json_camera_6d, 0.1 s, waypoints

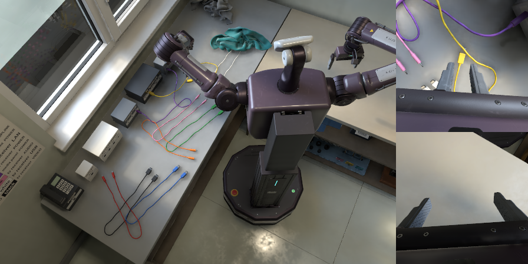R 690 -317 1557, 8 43 90, -100 4 7, 110. L -64 -327 1785, 8 42 90, -29 -86 42, 27. Base. Camera 1561, -8 -42 -90
{"right": {"position": [0.690, -0.317, 1.557], "rotation": [0.009, 0.904, -0.428, -0.997, 0.043, 0.071], "gripper": 0.110}, "left": {"position": [-0.064, -0.327, 1.785], "rotation": [-0.955, 0.291, -0.056, -0.286, -0.859, 0.425], "gripper": 0.027}, "base": [0.000, 0.000, 0.000]}

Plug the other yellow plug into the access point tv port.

{"right": {"position": [0.689, -0.317, 1.557], "rotation": [0.009, 0.904, -0.427, -0.997, 0.043, 0.071], "gripper": 0.110}, "left": {"position": [-0.051, -0.332, 1.789], "rotation": [-0.939, 0.336, -0.070, -0.333, -0.843, 0.424], "gripper": 0.027}, "base": [0.000, 0.000, 0.000]}
